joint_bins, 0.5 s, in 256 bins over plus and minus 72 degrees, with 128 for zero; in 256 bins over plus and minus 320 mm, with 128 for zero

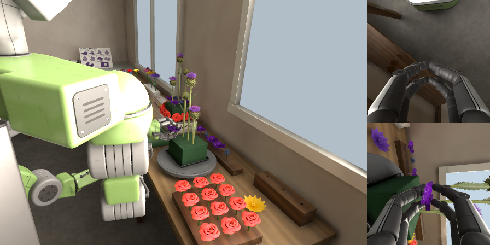R joints -37 15 38 51 -52 -89 105, 687 -41 1047, 80 -58 -13, 7 -13 99, 9, tips 19 -10 146, 18 15 146, -18 12 146, -18 -12 146. L joints -15 -21 54 53 36 -91 -53, 466 56 703, 13 -19 -97, 6 98 -19, 0, tips 18 7 146, 18 -6 146, -18 -6 146, -18 6 146. Torso joints 696. Base. Camera -257 -477 1530, 85 35 -40, 40 -92 4

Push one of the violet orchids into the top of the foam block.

129 128 133 129 140 123 116 24 128 125 130 128 134 130 128 134 130 128 123 130 128 128 128 128 128 128 128 0 128 128 128 128 128 128 128 128 128 128 128 128 128 128 128 128
